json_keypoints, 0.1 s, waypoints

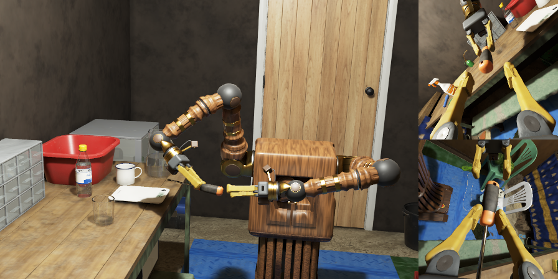R 370 -329 947, 32 73 -60, 94 -18 28, 24. L 385 -208 936, -5 -99 -10, -86 9 -51, 60. Camera 2018 -68 1522, -96 -13 -24, -14 99 3
{"right": {"points": [331.5, -416.6, 1019.4, 349.1, -324.7, 941.2, 390.6, -332.6, 953.5]}, "left": {"points": [390.8, -88.9, 947.6, 350.5, -204.5, 915.7, 419.1, -211.9, 956.1]}}

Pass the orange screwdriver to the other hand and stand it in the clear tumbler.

{"right": {"points": [334.2, -411.0, 1016.8, 359.5, -320.4, 941.6, 378.4, -323.3, 947.2]}, "left": {"points": [390.6, -89.0, 948.1, 350.4, -204.5, 915.9, 418.6, -212.0, 956.9]}}
